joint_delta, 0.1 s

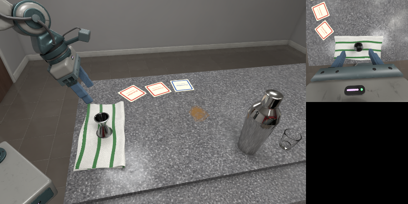R joints -78 -5 -3 113 -15 53 37, 209 401 179, 28 29 -92, 72 -70 0, 72. Torso joints 570. Camera 618 110 518, -41 66 -63, 83 55 3

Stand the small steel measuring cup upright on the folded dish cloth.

done
